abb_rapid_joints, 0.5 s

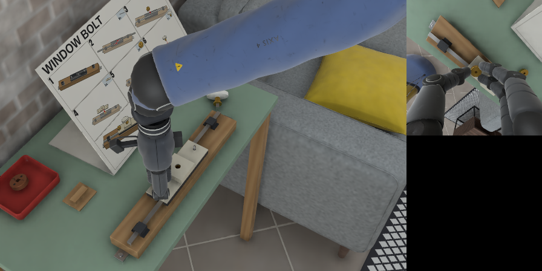R joints -26 137 -5 101 -43 34 -162, 673 -658 82, 0 1 -100, 31 -95 -1, 15, tips 0 -18 176, 15 19 177, -15 19 177. Torso joints 448. Base. Camera 466 -67 992, 12 -62 -77, -98 -19 0
MoveAbsJ [-25.8,137.3,-5.0,101.2,-42.6,33.7,-162.5], vmax, fine, tool0;
g_MoveTo 14.8;
Set_thumb [0.0,-18.3,175.6];
Set_index [15.2,19.0,177.3];
Set_middle [-15.2,18.9,177.2];
Set_torso [448.1];
Set_base [0.0,0.0,0.0];

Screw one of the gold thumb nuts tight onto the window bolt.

MoveAbsJ [-26.4,136.9,-5.0,101.4,-42.2,32.9,-162.3], vmax, fine, tool0;
g_MoveTo 0.1;
Set_thumb [0.0,-10.5,172.6];
Set_index [15.2,13.9,175.7];
Set_middle [-15.2,12.9,175.2];
Set_base [0.1,0.0,0.0];
